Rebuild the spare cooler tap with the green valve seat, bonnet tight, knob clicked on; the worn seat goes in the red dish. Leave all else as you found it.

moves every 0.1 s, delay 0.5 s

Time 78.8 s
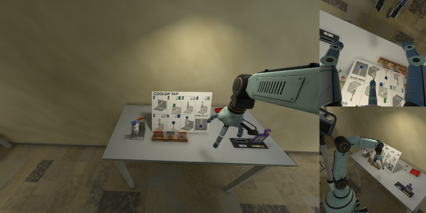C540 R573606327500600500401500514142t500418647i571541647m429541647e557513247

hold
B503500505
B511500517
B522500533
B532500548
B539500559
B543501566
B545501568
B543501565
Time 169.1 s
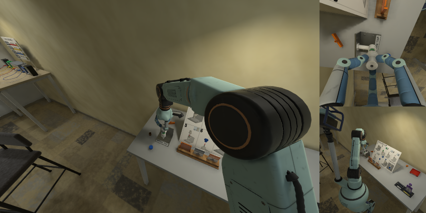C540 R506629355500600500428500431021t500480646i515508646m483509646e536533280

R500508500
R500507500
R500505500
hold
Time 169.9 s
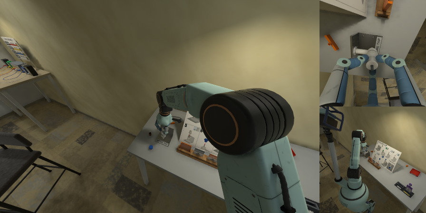C540 R506637355499600500428500431021t500481646i514508646m483509646e535535282

R501502499499553499500m515489492
R501502499500553500500
R501502499500553500500
R502502499499553500500
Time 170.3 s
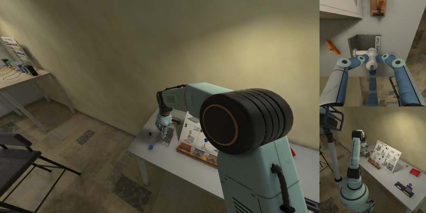C540 R506637355499600500414499449021t500481646i514508646m483510646e535535282

R502502499499553500500
R502502499499554500500
R502502499499553500500
R502502498499553499500t499510496i485491492m514488491
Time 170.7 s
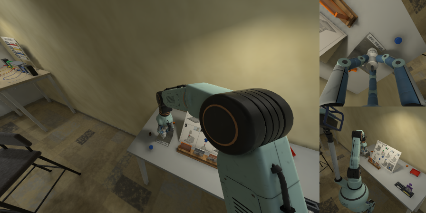C540 R506637355499600501403499526021t500481646i515509647m483510646e535535282

R501502498499553499500
R501502498499553500500
R501502498499554500500
R501502498499553500500i483492491
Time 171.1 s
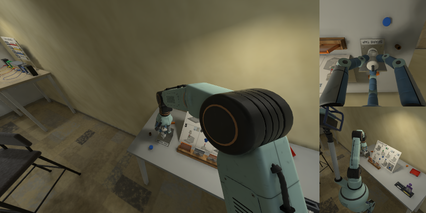C540 R506638355499600501452499588021t500482646i516509647m483511646e535535282

R501502498499553500500
R501502498499553499500
R501502498499554499500
R501502498500553500500t500510495i482494491
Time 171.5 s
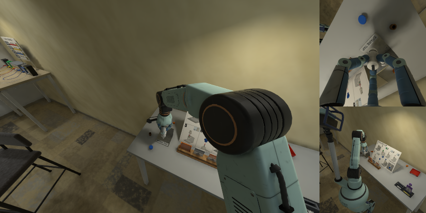C540 R506638355499600500529500596021t500482646i517508647m484510646e535535283

R501502498500554500500
R501502498499553499500
R500502498499553499500
R500502498499553500500
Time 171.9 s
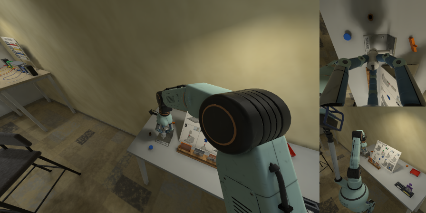C540 R506638355500600500589500546021t500481646i517508647m485510646e535535283

R500502498499549500500
R500502498499531500500
Rt500512495i484495493m513490493
hold
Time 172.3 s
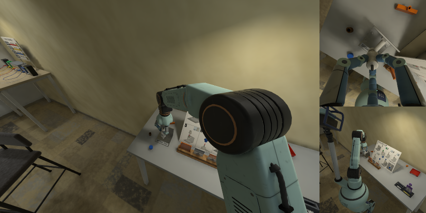C540 R506638355500600500595500468021t500480646i516508646m484509645e535535283

hold
Rt500506498i492497497m507495497
R500501498500499499500t500499500i500499500m501500500
R500501498500498500500t500498500i502501500m498501500
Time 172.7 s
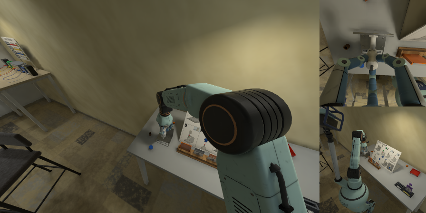C540 R506638355499600500562500421021t500480646i516508646m484509645e535535283

R499502499499496500500t500497500i503502500m497502500
R500502499499489500500
R500501500500480500500
R500499500501466500500
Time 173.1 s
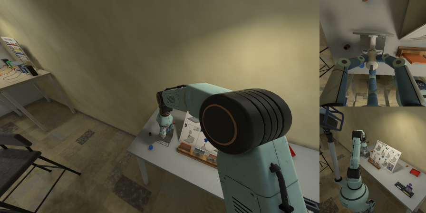C540 R506638355500600500562500421022t500479647i516508646m483509646e535535283

R500499500500454500500i502501500
R500499500500450500500i502502500
R500500500500449501500
R500500500500448501500m499501500
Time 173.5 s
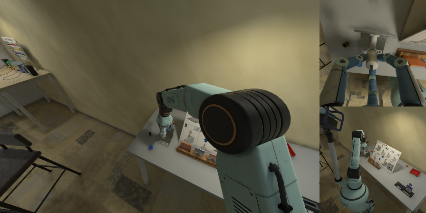C540 R506638354500600499572500430029t500476647i519509646m481510646e535535283

R500500500500448500500
R500500500501449500500
R500500500500449501500
R500500500500448500500
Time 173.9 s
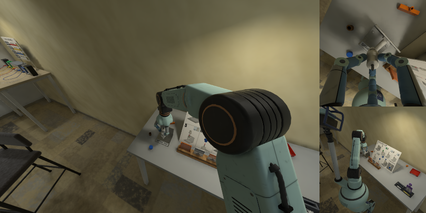C540 R506638354500600500600500491030t500476647i520511646m480510646e535535283

R500500500500449500500
R500500500500448500500
R500500500500449500500
R500500500500448501500
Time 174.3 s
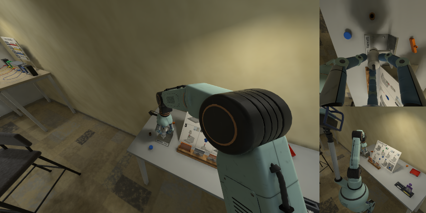C540 R506638354500600500576500565032t500476647i521512647m479511646e535535283

R500499500500448501500
R500499500500448500500
R500500500500448500500m499501501
R500500500500449500500
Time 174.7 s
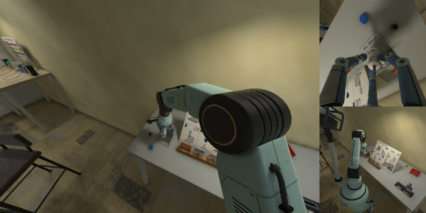C540 R506638354500600500508500600032t500476647i521512647m479511646e535535283

R500500500501449500500m500501500
R500500500501449501500
R500500500500448500500
R500500500500448500500
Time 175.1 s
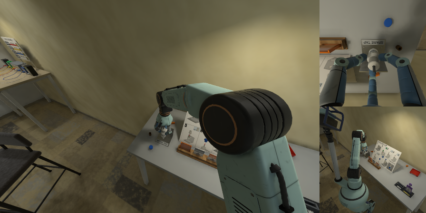C540 R506638354500600500434500575032t500476647i521512646m479511646e535535283

R500500500500449500500
R500500500500449500500
R500500500500448500500
R500500500500449500500
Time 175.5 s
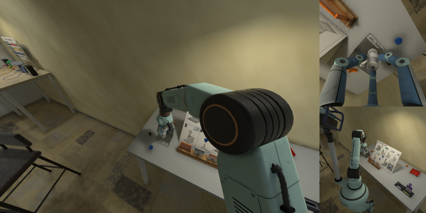C540 R506638354499600500400499507032t500476647i521512646m479512646e535535283

R500499500501449501500
R500499500501448501500
R500500500500452500500
R500500500500470500500
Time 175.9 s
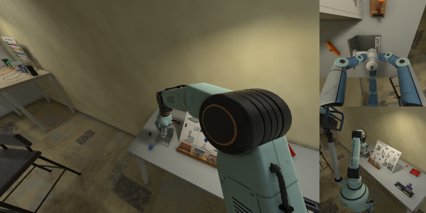C540 R506638354500600500425500434032t500476647i521512646m479512646e535535283

R500500500500490500500
hold
R500500500500500500500
hold
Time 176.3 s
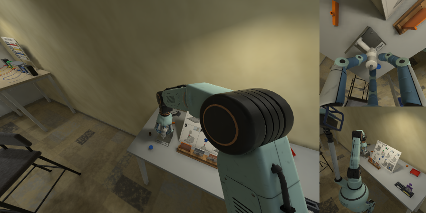C540 R506638354500600500493500400032t500476647i521512646m479512646e535535283

Rt500506500i496498500m504498500
R500500500500501500500
Rt500501499i496498500m504498500
R500501499500501500500t500500499i496498500m504497500
R500500499500502500500i496498500m504497500
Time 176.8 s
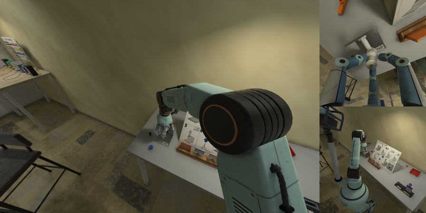C540 R506638354500600500511500401032t500476647i521512646m479512646e535535283

Ri496498500m499500500
R500500500500501500500i495497500
R500500500500502500500t500505498i495497497m506496497
R500500500500506500500t500509496i491495494m511493495
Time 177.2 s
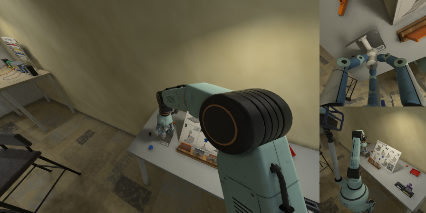C540 R506638355500600500510500400026t500478647i517510647m482511646e535535283

R500501500500524500500t500507498i494496496m508495497
R500500500500543500500t500507497i492496496m508495496
R500500500500551500500t500508497i491495496m509493496
R500500500499552499500t500509496i489495494m511492494
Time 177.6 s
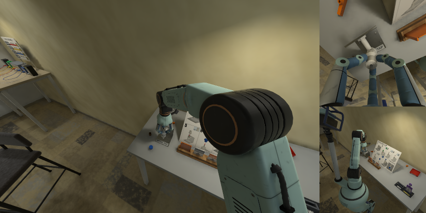C540 R506638354500600500508500400024t500477647i515508648m482510647e535535283

R501500500499554499500t500510496i487493493m512491493
R501500500500553500500t500511495i486493492m514490492
R502500500500553500500i486492492m515489492
R502500500499553500500
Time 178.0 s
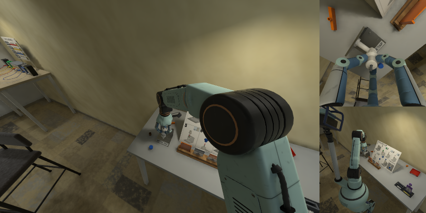C540 R506638354499600500463500407022t500478646i515508646m484510646e535535282

R502500500499553499500t500510496
R502500499499554499500
R502500499500554500500
R503500499500553500500m514487491
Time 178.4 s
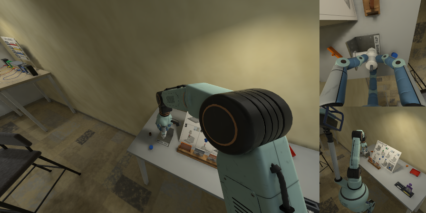C540 R506638354499600500407500463021t500479646i514508646m484510646e535535282

R503500498499552499500
R502500498499553499500
R502500498499554500500
R502500497499553500500
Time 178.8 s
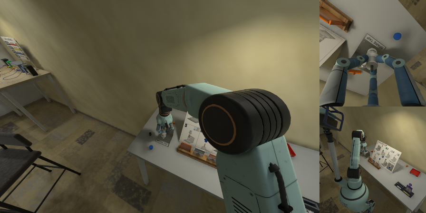C540 R505638355500600500409500542021t500480646i514509646m485511646e535535283

R502500497499553500500
R502500497499553500500
R502500497499553499500
R501500497499553499500i484491491m512486492
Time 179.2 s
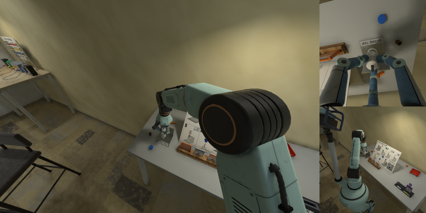C540 R506638355500600500468500595021t500481646i515509646m485511646e535535282

R501500497500553500500
R500500497500553500500
R500500497499553500500i483493491m511486493
R500500497499553500500
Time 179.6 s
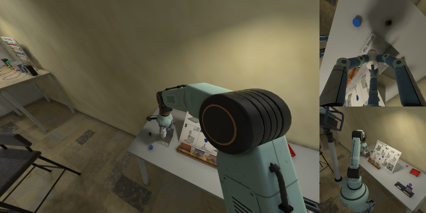C540 R506638355499600500547500588021t500480646i516509646m486511646e535535283

R500500497499553500500
R499500498499553500500i482493491
R499500498499553499500
R499500498500549499500
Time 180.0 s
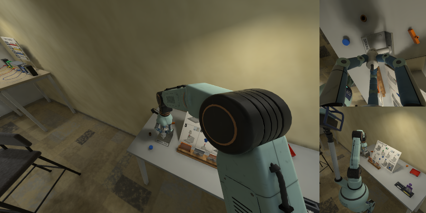C540 R506638355500600500596500527021t500480646i516508646m486511646e535535283

R499500499500531500500
hold
hold
Rt501511495i484494492m512488492
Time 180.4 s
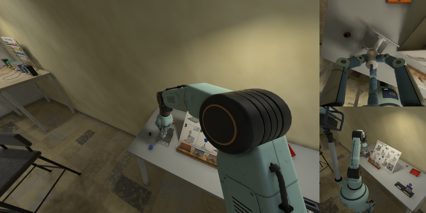C540 R506638355499600500586500449021t500479646i515508646m486509646e535535283

Rt501509496i488495494m509491494
Rt500503499i496498498m503497498
R499500499500499500500t500499500i501500500m499501500
R499500499500498500500t500497500i503502500m497502500
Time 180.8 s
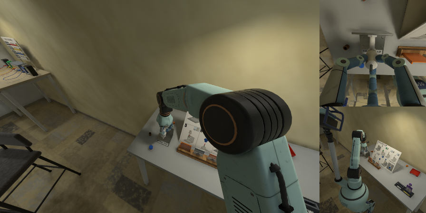C540 R506638355500600500561500421021t500478646i514508646m485509646e535535283

R499500500500495500500t500497500
R499500500500488500500
R500500500500479500500t500499500
R500500500500466500500t500502500m499500500
R500500500500455500500t500502500
R500500500500450500500
R500500500500448501500i500499500
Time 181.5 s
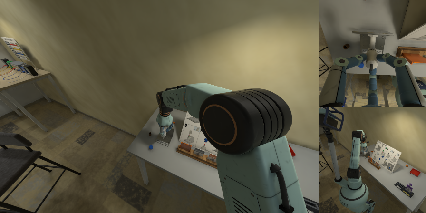C540 R506638354500600500564500423027t500475647i518509646m483510646e535535283

R500500500500448501500
R500500500501449500500i500498499
R499500500501448500500
R499500500500448500500i499498499
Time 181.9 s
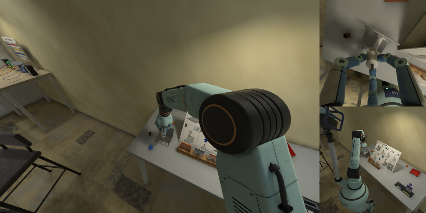C540 R506638354500600500593500462028t500476647i518510646m482511646e535535283

R500500500500448500500
R500500499500448501500i498497499
R500500499500448501500
R500500500500449500500
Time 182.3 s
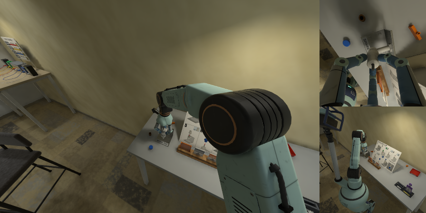C540 R506638354500600500592500539029t500476647i519511647m481511646e535535283

R500500500500449500500i497497499
R500500500500448500500
R501500500500448500500
R500500500500448500500
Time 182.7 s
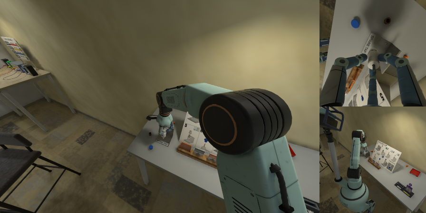C540 R506638354500600500536500593029t500476647i520511646m481511646e535535283

R500500500500448500500
R500500500500449500500i498499499
R500500500500449500500m502500500
R500500500501448501500
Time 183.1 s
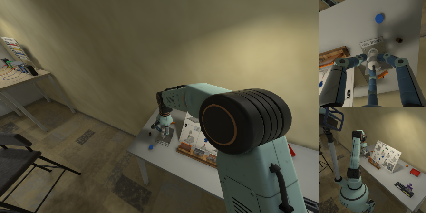C540 R506638354500600500459500591028t500476647i519509646m481511646e535535283

R500499499501448501500i499500500
R500499499500448500500i500501500m503500499
R500500500500448500500i501501501
R500501500500448500500
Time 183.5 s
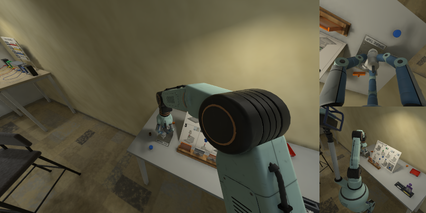C540 R506638355500600499407500536028t500476647i518508646m480511647e535535283

R501500500501448500500
R500500500501449500500
R500500500500448500500
R500500500500452500500
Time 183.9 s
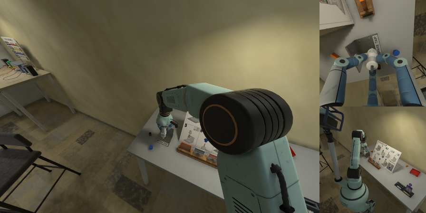C540 R506638354500600500409500459028t500476647i517509645m480511647e535535283

R500500500500470500500i502502500m497501500
hold
hold
hold
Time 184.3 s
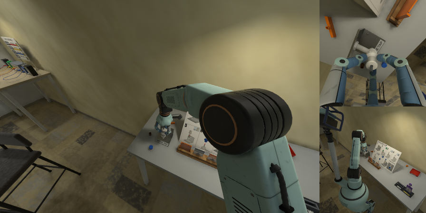C540 R506638355500600500466500406028t500476647i518509646m482511646e535535283

Rt500505500i496498500m503498500
R500500500500501500500i496498500
Rt500501500
R500500500500502500500t500499499i496498500m503498500
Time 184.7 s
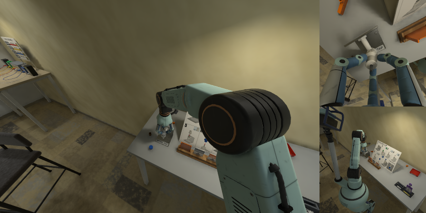C540 R506638354500600500512500401029t500476647i519510646m481512646e535535283

Ri496498500m503498500
R500500499500501500500t500502499i500501500m499500500
R500500500500502500500t500507498i495497497m505497497
R500500500500506500500t500511496i490494494m510494494
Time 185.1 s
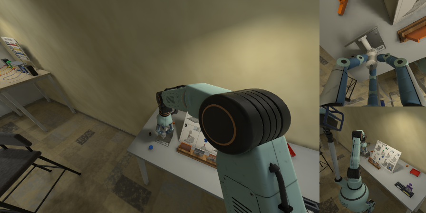C540 R506638355500600500510500401025t500478647i517510646m482511646e535535283

R500500500500524500500t500513495i485491492m515492492
R500500500500543500500t500509497i491494495m509494496
R501500500500551500500i490494495
R501500500500553500500t500510496i489493494m510492495
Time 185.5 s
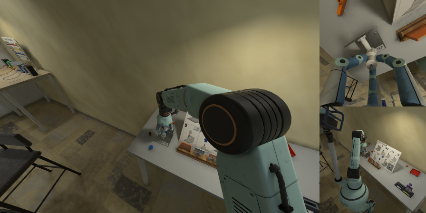C540 R506638354500600500508500400025t500477647i516509647m483510647e535535283

R501500500499553500500t500511495i488492493m512491493
R501500500499554500500t500512495i488491493m513490493
R501500500500553499500
R502500499500553499500
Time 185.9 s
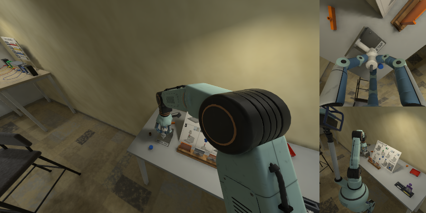C540 R506638355500600500464500407022t500479646i514509646m485510646e535535283

R502500499499553500500
R502500499499553500500
R502500499499553500500
R502500498500553500500
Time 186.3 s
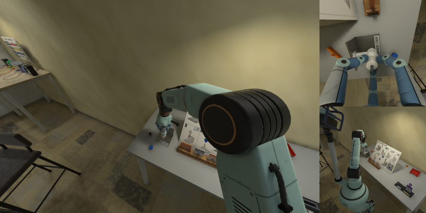C540 R506638355500600500407500462021t500480646i514510646m484511646e535535283

R502500498500554499500
R502500498499553499500
R502500498499553500500
R502500498499553500500
